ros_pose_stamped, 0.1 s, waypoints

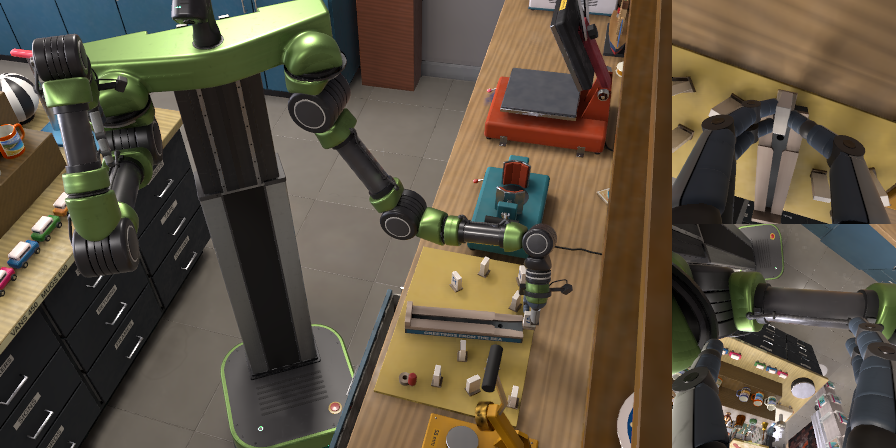R 230 -249 1618, 0 0 -100, 100 0 0, 126, tips 0 -75 146, 12 74 147, -12 74 147. L 457 643 955, -10 5 -99, 92 -36 -11, 7, tips 0 10 144, 12 -13 146, -12 -15 146. Base. Camera 1437 -13 2437, -70 12 -70, 26 96 -8
right_pose: {position: {x: 0.2298, y: -0.2492, z: 1.6177}, orientation: {x: -0.707, y: -0.707, z: 0.001, w: 0.000}}
right_gripper: {position: 0.1261}
right_thumb: {thumb_x: 0.0000, thumb_y: -0.0748, thumb_z: 0.1456}
right_index: {index_x: 0.0115, index_y: 0.0736, index_z: 0.1467}
right_middle: {middle_x: -0.0115, middle_y: 0.0736, middle_z: 0.1467}
left_pose: {position: {x: 0.4566, y: 0.6430, z: 0.9553}, orientation: {x: -0.826, y: -0.562, z: 0.026, w: 0.048}}
left_gripper: {position: 0.0072}
left_thumb: {thumb_x: 0.0000, thumb_y: 0.0102, thumb_z: 0.1438}
left_index: {index_x: 0.0115, index_y: -0.0131, index_z: 0.1465}
left_middle: {middle_x: -0.0115, middle_y: -0.0151, middle_z: 0.1460}
base: {forward: 0.0000, left: 0.0000, turn_left: 0.000}

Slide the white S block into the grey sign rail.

right_pose: {position: {x: 0.2298, y: -0.2493, z: 1.6178}, orientation: {x: -0.707, y: -0.707, z: 0.000, w: 0.000}}
left_pose: {position: {x: 0.4467, y: 0.6189, z: 0.9472}, orientation: {x: -0.826, y: -0.561, z: 0.026, w: 0.049}}
left_gripper: {position: 0.0000}
left_thumb: {thumb_x: 0.0000, thumb_y: -0.0169, thumb_z: 0.1278}
left_index: {index_x: 0.0115, index_y: 0.0147, index_z: 0.1307}
left_middle: {middle_x: -0.0115, middle_y: 0.0099, middle_z: 0.1335}
base: {forward: 0.0000, left: 0.0000, turn_left: -0.001}
